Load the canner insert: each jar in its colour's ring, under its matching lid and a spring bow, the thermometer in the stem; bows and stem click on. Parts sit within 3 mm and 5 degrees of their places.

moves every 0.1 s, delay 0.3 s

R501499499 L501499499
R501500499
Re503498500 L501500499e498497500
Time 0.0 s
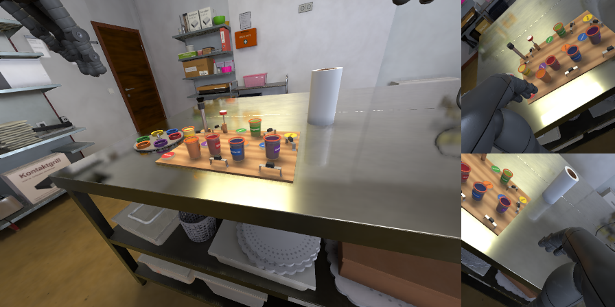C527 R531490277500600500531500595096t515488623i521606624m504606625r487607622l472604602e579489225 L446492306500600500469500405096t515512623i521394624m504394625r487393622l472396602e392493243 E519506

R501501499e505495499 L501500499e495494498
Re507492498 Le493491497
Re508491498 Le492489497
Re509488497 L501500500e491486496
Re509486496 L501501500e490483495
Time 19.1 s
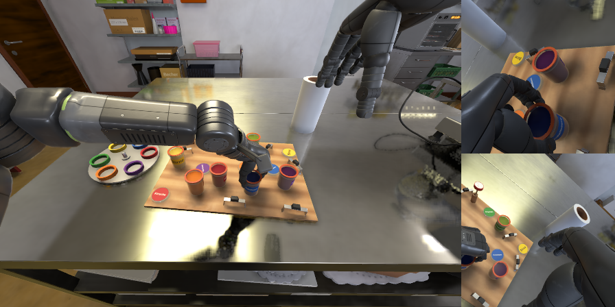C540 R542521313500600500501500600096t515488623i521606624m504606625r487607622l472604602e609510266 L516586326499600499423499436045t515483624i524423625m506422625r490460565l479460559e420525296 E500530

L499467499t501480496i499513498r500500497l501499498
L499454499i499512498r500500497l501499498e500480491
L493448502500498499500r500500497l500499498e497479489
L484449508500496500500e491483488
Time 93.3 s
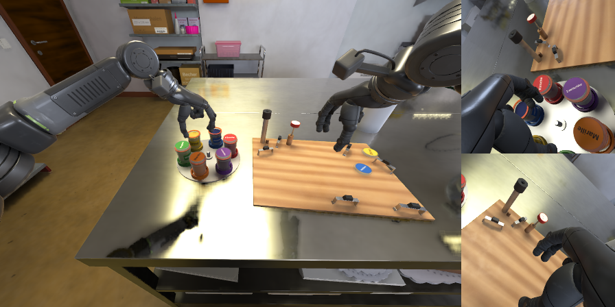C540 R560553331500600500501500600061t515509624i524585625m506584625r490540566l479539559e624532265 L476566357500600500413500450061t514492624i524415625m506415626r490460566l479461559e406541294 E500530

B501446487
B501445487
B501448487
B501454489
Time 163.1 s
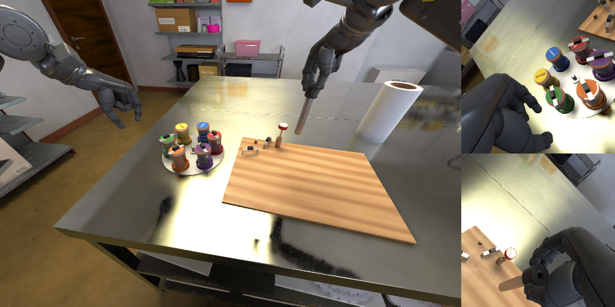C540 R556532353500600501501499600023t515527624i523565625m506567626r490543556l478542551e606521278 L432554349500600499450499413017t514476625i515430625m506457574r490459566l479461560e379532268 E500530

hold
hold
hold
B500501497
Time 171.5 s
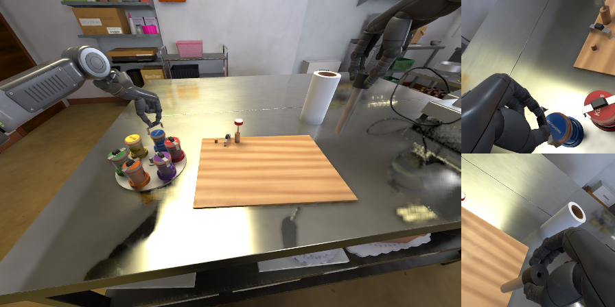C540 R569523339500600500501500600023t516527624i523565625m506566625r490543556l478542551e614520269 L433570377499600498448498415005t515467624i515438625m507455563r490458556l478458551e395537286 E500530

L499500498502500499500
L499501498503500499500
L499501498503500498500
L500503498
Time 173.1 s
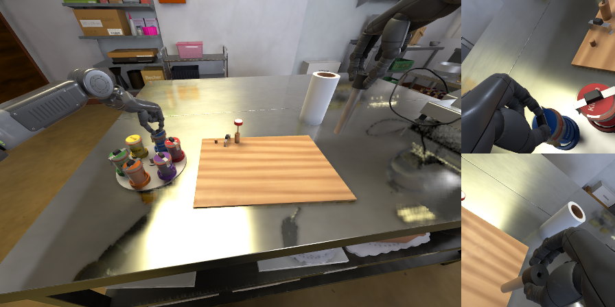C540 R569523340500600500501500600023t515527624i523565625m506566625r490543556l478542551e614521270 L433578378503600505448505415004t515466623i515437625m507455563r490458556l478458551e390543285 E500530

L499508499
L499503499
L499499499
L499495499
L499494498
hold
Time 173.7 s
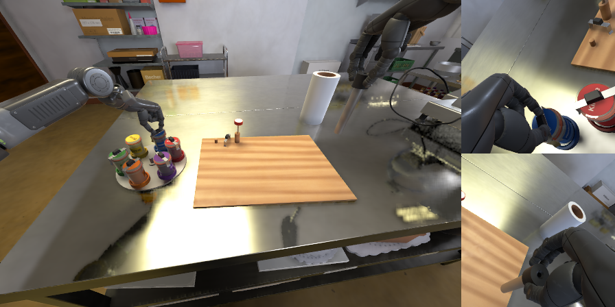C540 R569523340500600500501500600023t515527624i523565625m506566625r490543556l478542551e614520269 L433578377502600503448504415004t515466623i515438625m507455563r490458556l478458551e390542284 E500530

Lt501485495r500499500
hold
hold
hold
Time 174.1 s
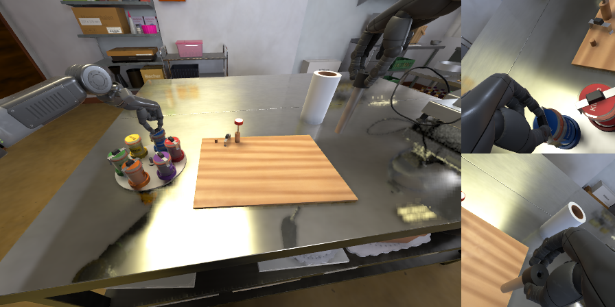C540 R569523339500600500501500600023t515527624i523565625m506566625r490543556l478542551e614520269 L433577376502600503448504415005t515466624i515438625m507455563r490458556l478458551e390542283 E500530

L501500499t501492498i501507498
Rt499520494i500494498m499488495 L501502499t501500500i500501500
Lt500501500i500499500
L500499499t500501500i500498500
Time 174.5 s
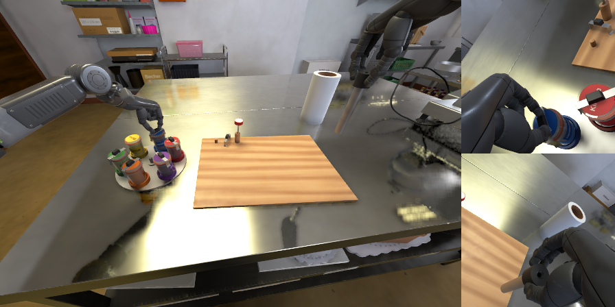C540 R569523339500600500501500600023t515527624i523565625m506566625r490543556l478542551e614520269 L433577376502600503448504415005t515466624i515438625m507455563r490457556l478458551e390542284 E500530

Lt500502500i500498500
R501499498 L500496499t500503500i500498500
R504496494 L500488499t500506500i500495500m500502503r500502503l500501503
R509492489 L502479499t500506500m500502505r500503504e505490502
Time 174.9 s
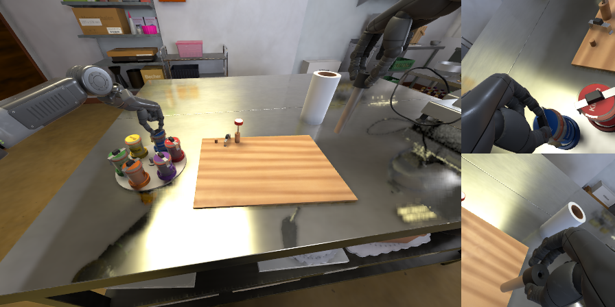C540 R569523339500600500501500600023t514528624i524564625m505567625r490543556l478542551e614520269 L433577377502600503448504415008t515469624i515436625m507455563r490457556l478458551e390542284 E500530

R515487484 L515479501500498500500m500502507r500502506l501502506e511485506
R519485481 L529484504499497501500m500500506r500500504
R517487483 L543496506499495501500m500500503r500500503l500500503
R513491487 L549506508499494500500m500500502r500500502l500500502
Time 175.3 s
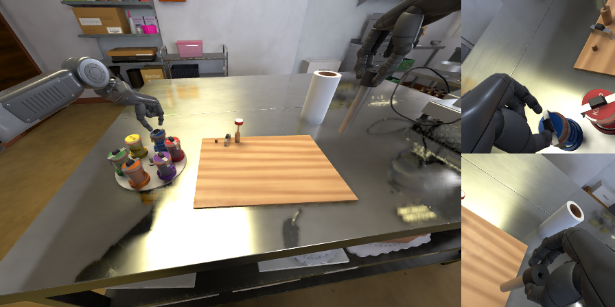C540 R572520336500600500501500600023t514528624i524564625m505567625r490543556l478542551e616520266 L435571377502600503449504414016t515475624i515431625m507457568r490460560l478460555e392538284 E500530

R506494493 L552512509499494500500m500500502r500500502
L551512509500494500500r500500502e533496519
L551512508500494501500m500499502r500500502l501500501
R499499498 L551511508500494501500
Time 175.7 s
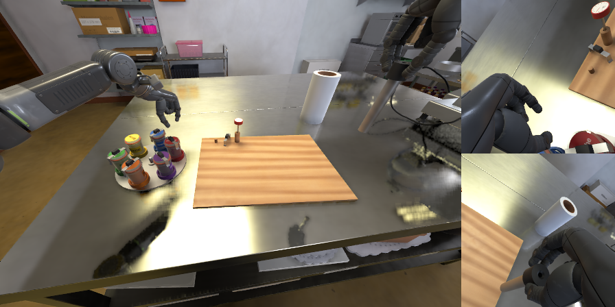C540 R578517331499600501501499600023t514528624i524564625m505567625r490543556l478542551e618520263 L454572380502600501455502411016t515476624i515430626m507458572r490460564l478461558e403536291 E500530

Rt502519494i499496499m501487495 L551512508499494500500
L551512508499494500500
L550511508500494500500e549503514
L547510507500495501500e550502510
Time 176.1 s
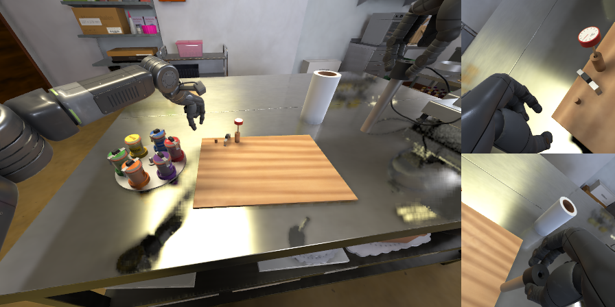C540 R578517330500600500501500600023t514528624i524564625m506567625r490543556l478542551e618520263 L475578384500600500463500407017t515476624i515430626m507457574r490460566l479461559e418535299 E500530

L536508505500496501500
L525505503500497500500
L511502501
L503500500
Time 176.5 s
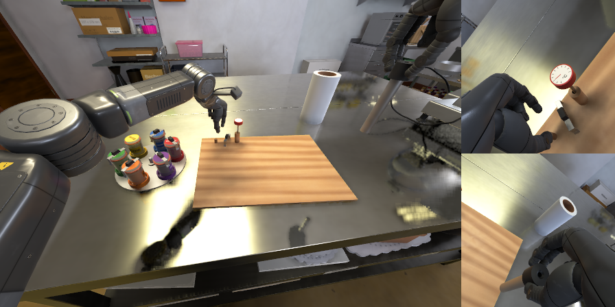C540 R578517331499600500501500600023t515528624i524564625m507567626r490543556l478542551e617520263 L494582387499600499470499405017t515476624i515430626m507457574r490460566l479461559e437536303 E500530

hold
hold
hold
hold
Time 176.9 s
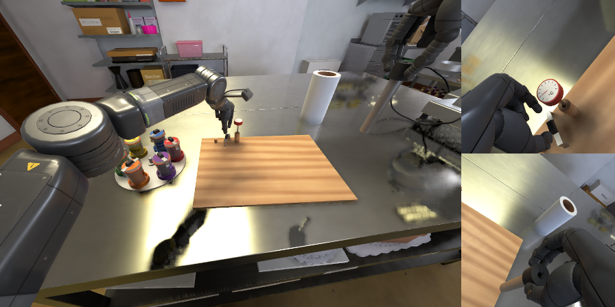C540 R577517331500600500501500600023t515528624i524564625m507567626r490543556l478542551e618520263 L498583388500600499471499404017t515476624i515430626m507457574r490460566l479461559e441537303 E500530

hold
L498499499
hold
hold
hold
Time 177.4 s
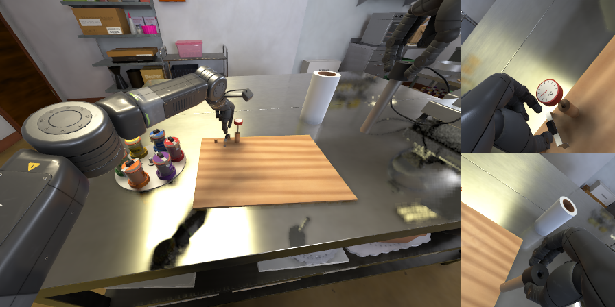C540 R578517331500600500501500600023t515528624i524564625m507567626r490543556l478542551e617520263 L498583388500600499471499404017t515476624i515430626m507457574r490460566l479461559e441537303 E500530

L498506498
L497513498
L498518498
L498516499
L499509499
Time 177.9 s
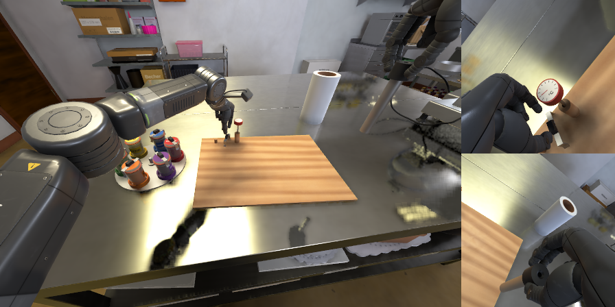C540 R578517331499600500501500600023t515528624i524564625m507567626r490543556l478542551e617520263 L497585388500600499471499404017t515476624i515430626m507457574r490460566l479461559e440539303 E500530

hold
hold
Rt502519494i498495499 L499499498
hold
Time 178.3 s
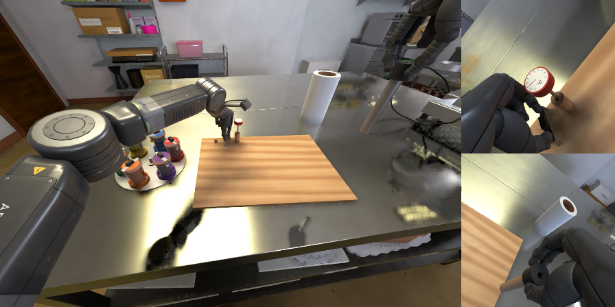C540 R578517331500600500501500600023t515528624i524564625m507567626r490543556l478542551e618520263 L497591388500600499471499404017t515476624i515430626m507457574r490460566l479461559e439541304 E500530

hold
hold
Lt501498500i500503500
Lt500493500i500509500
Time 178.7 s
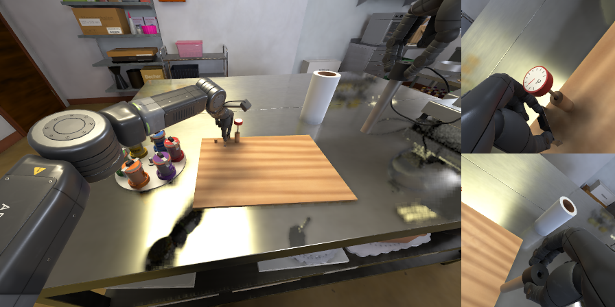C540 R578517331500600500501500600023t516528624i524565625m507567626r490543556l478542551e618520263 L497591388500600499471499404017t515476624i515430626m507457574r490460566l479461559e439541304 E500530

Lt500489500i500512500
Lt500499500i500502499
Lt501495499i501506498m500500499r500500499l500500499
Lt501489497i502512496m500500497r500500497l500500497
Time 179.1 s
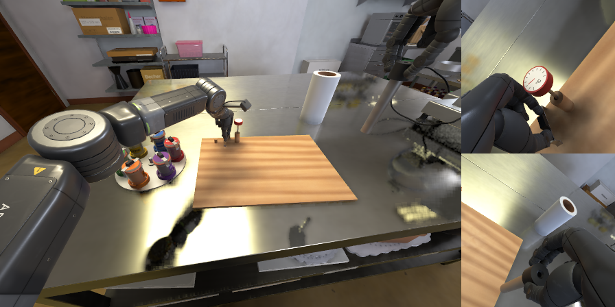C540 R578517331500600500501500600023t516528624i524565625m507567626r490543556l478542551e618520263 L497591388500600499471499404007t515470624i515438626m507457574r490460566l479461559e439541304 E500530

L499497499t501485495i502515495
L499490499m500500497r500500497l501500497
L497480498t501485495i502514495m500500497r500500497
L490470496m500500497l501499498
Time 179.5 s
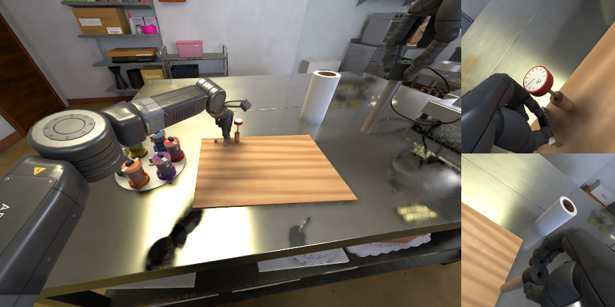C540 R578517331500600500501500600023t516528624i524565625m507567626r490543556l478542551e618520263 L497591388500600499471499404005t515468624i516440625m507456571r490460563l479460557e439541304 E500530

L480463495500499500500m500500497r500500497l500500498e488481495
L472459494m500500497l500500498e482479493
L467460493500498500500m500500497r500499497l500500498e479480492
L466463492e477482490
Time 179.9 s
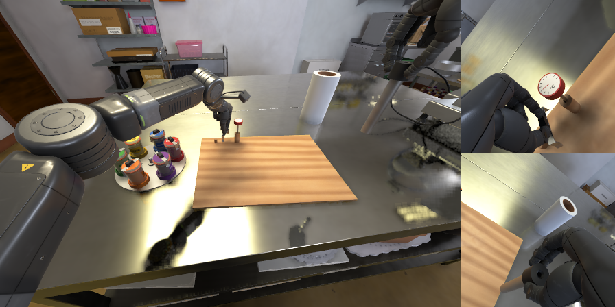C540 R577517331499600500501500600023t516528624i524565625m507567626r490543556l478542551e617520263 L493580387500600499471499404005t515468624i516440625m507456568r490460560l479460554e436536302 E500530

L468466492500499500500t502486496m500500497r500499498l500499498
L474472494500499500500
L483481495
L491490497m500499499r500499499l500499499
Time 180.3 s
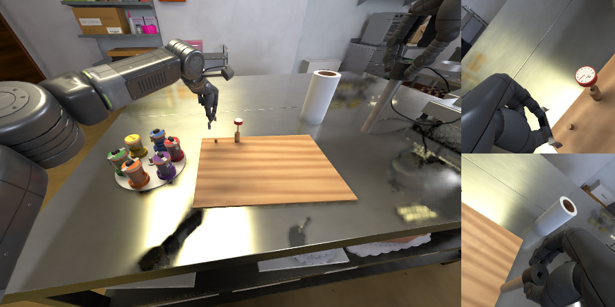C540 R578517331500600500501500600023t516528624i524565625m507567626r490543556l478542551e618520263 L481565385500600500473500404005t515468624i516440625m507456565r490459557l479460552e427528299 E500530

L496496499
hold
Lr499499499
Rt500519494i499494498m499487495 L499499498
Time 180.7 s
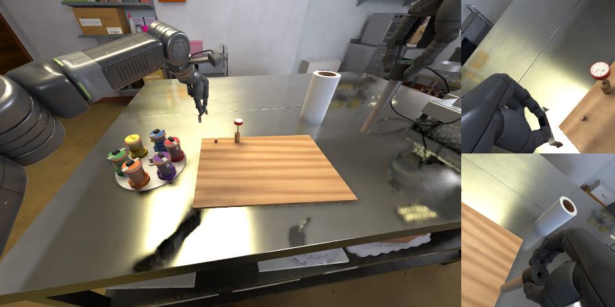C540 R578517331500600500501500600023t516528624i524565625m507567626r490543556l478542551e618520263 L476560384500600499474499403005t515468624i516440625m507455563r490458556l478458551e424526297 E500530

B500503505
B500511518
B499521535
B499531550
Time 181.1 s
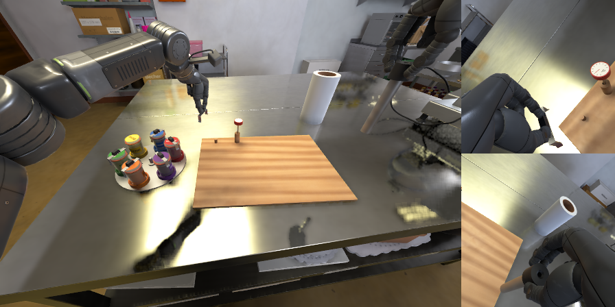C540 R578517331499600500501500600023t516528624i524564625m506567626r490543556l478542551e617520263 L476560384499600499474499404005t515468624i516440625m507455563r490457556l478458551e424526297 E500530

B498537559
B498539562
B498536558
B499529547
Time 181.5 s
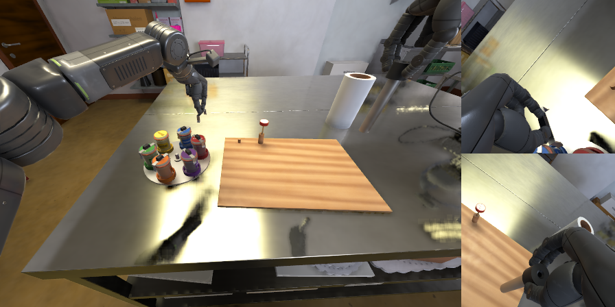C540 R576517331500600500501500600023t515528624i524564625m506567626r490543556l478542551e617520263 L475561384499600499474499403005t515468624i516440625m507455563r490457555l478458551e423526297 E500530

B499519532
B500508515
hold
hold
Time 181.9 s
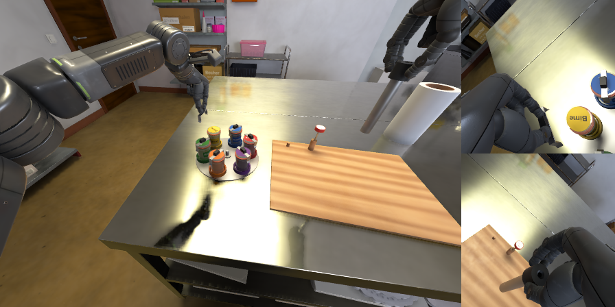C540 R578516330500600500501500600023t515528624i524564625m506567626r490543556l478542551e619520262 L477560383500600499474499404005t515468624i516440625m507455563r490457555l478458551e426526297 E500530

hold
hold
hold
hold
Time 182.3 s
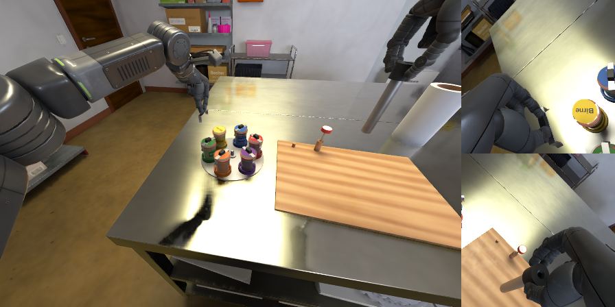C540 R578517331499600500501500600023t515528624i524564625m506567626r490543556l478542551e617520263 L476560384499600499474499404005t515468624i516440625m507455563r490457555l478458551e423526297 E500530

Rt499519494
hold
hold
hold
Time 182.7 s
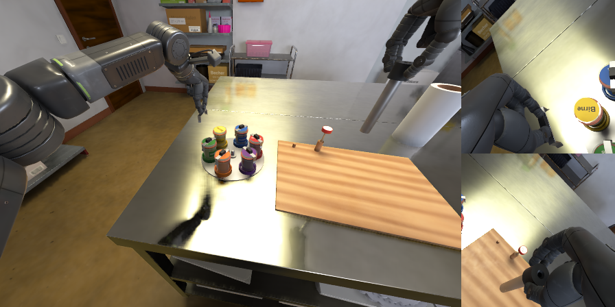C540 R578517331500600500501500600023t515528624i524564625m506567626r490543556l478542551e618520263 L476561384500600499474499403005t515468624i516440625m507455563r490457555l478458551e424526297 E500530

R490503503500498500500 L508502498501501500500
R480508508500496500500 L518505497502503500500
R469515514500494500500 L530511497503504500500
R461519518500492500500 L533515497504504500500
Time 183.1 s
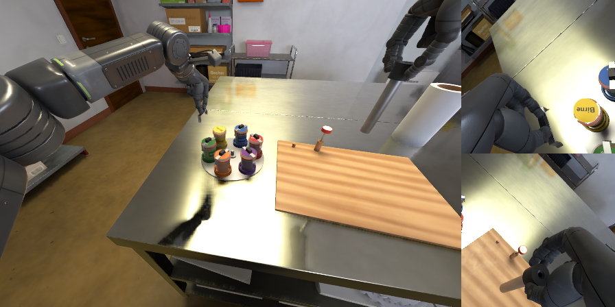C540 R577517331499600500500500600023t514528624i524564625m506567626r490543556l478542551e618520263 L477561384499600500473500404005t515468624i516440625m507455563r490457555l478458551e425526298 E500530

R456522520500491500500 L526518497503503500500
R455522520501490500500 L512517498
R455521520501490500500 L503511498500501500500
R457520519500491500500
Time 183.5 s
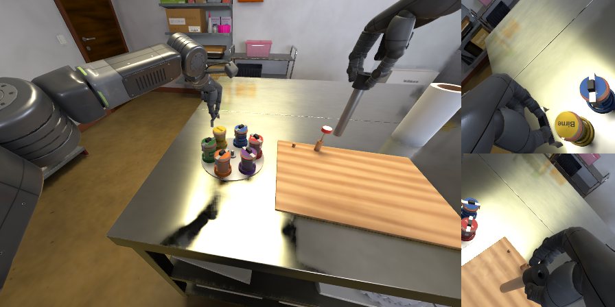C540 R560526340499600500488500599023t514528624i524564625m506567626r490543556l478542551e613521270 L490568383499600504468504405005t515468624i516440625m507455563r490457555l478458551e429529299 E500530

R465516515500493500500
R476511510501495500500
R488505505
hold
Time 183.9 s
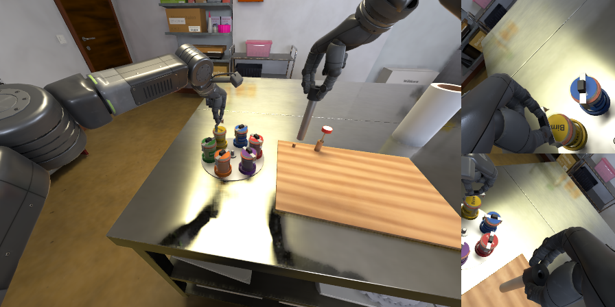C540 R546534346500600500477500597023t514528624i524564625m506567626r490543556l478542551e605523279 L490570383499600504468503405005t515468624i516440625m507455563r490457555l478458551e429530300 E500530

hold
hold
hold
L499500499499500500500
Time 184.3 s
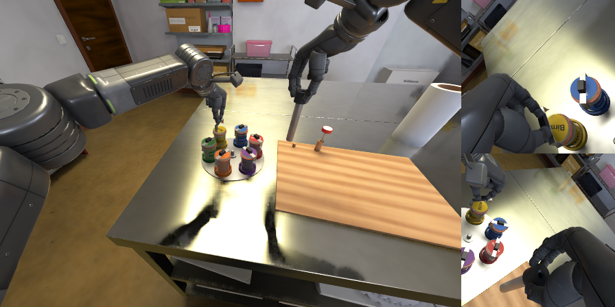C540 R543535348500600501475499597023t514528624i524564625m506567626r490543556l478542551e604524281 L490570383499600504468504405005t515468624i516440625m507455563r490457555l478458551e429530300 E500530

L499502499498500500500
Rt501519494 L499506500
L499510499499500500500e502502501
L499514499
L499515499
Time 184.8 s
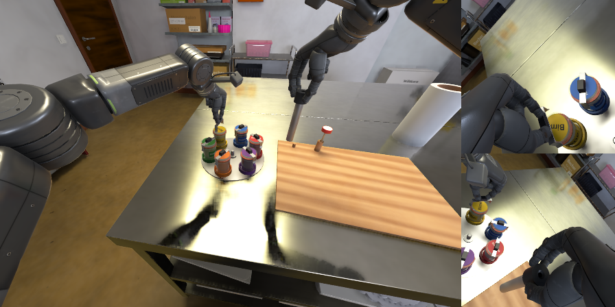C540 R543536348500600501475499597023t514528624i524564625m506567626r490543556l478542551e604524281 L490571383499600502468502405005t515468624i516440625m507455563r490457555l478458551e430531300 E500530

L498515499
L499512499
L499510498
L499513498
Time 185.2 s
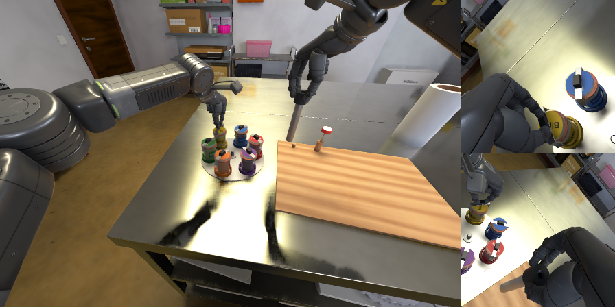C540 R543536348500600501475499597023t514528624i524564625m506567626r490543556l478542551e604524281 L490577383499600502468501405005t515468624i516440625m507455563r490457555l478458551e429533301 E500530

L499514499499500500500
hold
hold
hold
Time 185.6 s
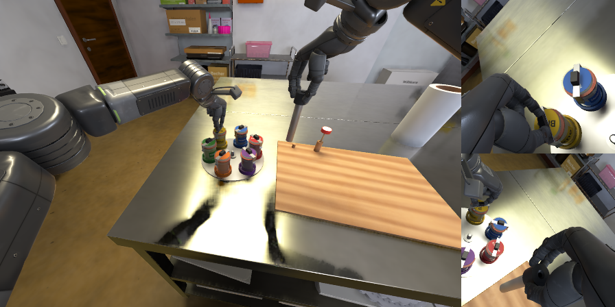C540 R543536349500600501475499597023t514528624i524564625m506567626r490543556l478542551e604524282 L490578384500600503468503405005t515468624i516440625m507455563r490457555l478458551e429534302 E500530

L499508499
L499503499
L499499499
L499495498
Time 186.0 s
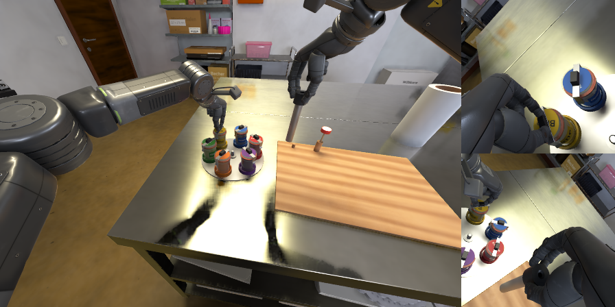C540 R543536349500600501475499597023t514528624i524564625m506567626r490543556l478542551e604525282 L490578384500600502468502405005t515468624i516440625m507455563r490457555l478458551e429534302 E500530

R499497497500500500500 L499495497
L499495498
Rt502519494m500486494
hold
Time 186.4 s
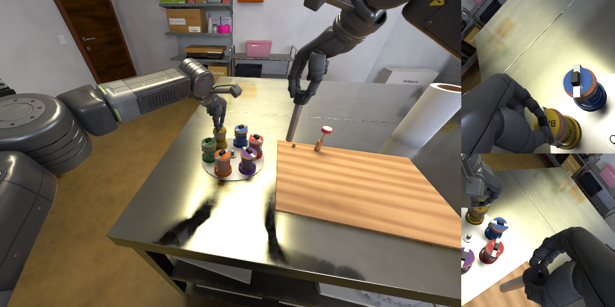C540 R543536348500600501475499597023t514528624i524564625m506567626r490543556l478542551e604524281 L490578383499600501468501405005t515468624i516440625m507455563r490457555l478458551e429533301 E500530

R499499499
hold
hold
hold
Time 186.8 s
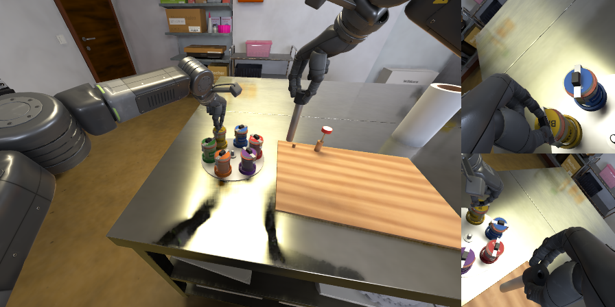C540 R543536348500600500475499597023t515528624i524564625m506567625r490543556l478542551e604524281 L490577383499600502468501405005t515468624i516440625m507455563r490457555l478458551e429533301 E500530

L499500498t501491498i502508498
L498502497t500499500i500501500
Lt500501500i500499500
Lt500502500
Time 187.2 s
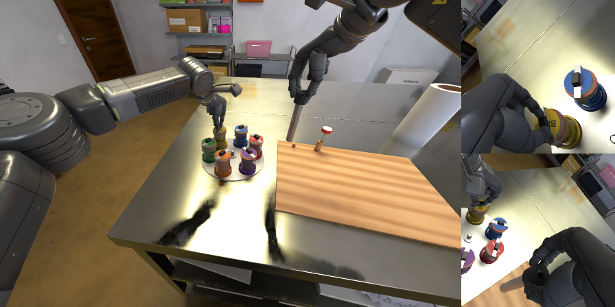C540 R543536348500600500475499597023t515528624i524564625m506567625r490543556l478542551e604524281 L490577383499600502468501405005t515468624i516440625m507455563r490457555l478458551e429533301 E500530

L499499499t500502500i500499500
L500497499t500502500i500498500
L500489499t500505500i499494500m500501503r500501502l500501502
L499480498i499494500m500501504r500501504l500501503
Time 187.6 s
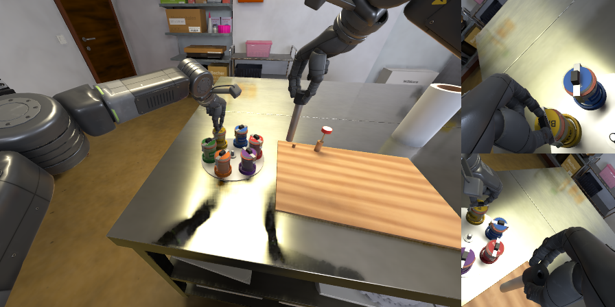C540 R543536348500600500475499597023t515528624i524564625m506567625r490543556l478542551e604524281 L490578383499600502468501405008t515470624i516438625m507455563r490457555l478458551e428533301 E500530

L491473493m500503506r500502507l501502506
R497499499 L481472487500499500500i500498500m499501507l501501503e483484491
R489501502500501500500e492495504 L469476479i500499500r500500503e468484487
R478503507500503500500e485495509 L461483473499499500500m499499504r500500502l500500502e460489482
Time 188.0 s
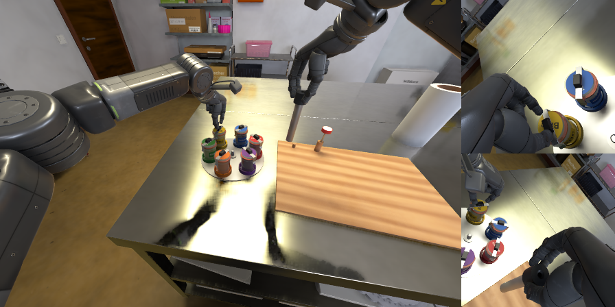C540 R543536348499600500475500597023t515528624i524564625m506567625r490543556l478542551e604524281 L490573382499600502468501405015t515475624i515432625m507456566r490459559l478459553e428531300 E500530

R465505513501506500500e474493515 L458486471499498500500r500500502l500500503e456492479
R455509517501507500500 L457489470499498500500r500500502l500500502e458495478
R450510520501508500500 L458488471m500499502r500500502l501500502
R449511520501509500500 L458487470499499500500
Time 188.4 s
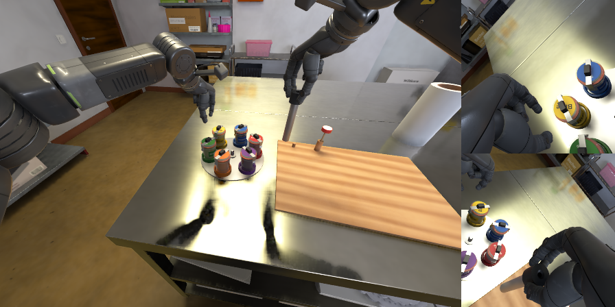C540 R537537350499600500478499597023t515528624i524564625m506567625r490543556l478542551e598522284 L477563374499600502469501405016t515475624i515430625m506457572r490460563l478460557e412525293 E500530

R448512520501509500500 L459486470499498500500
R451514518501508500500 L460487470l500501501
R458524516501507500500 L461488471498499500500e470500472
R468533512501505500500 L463488473498499500500
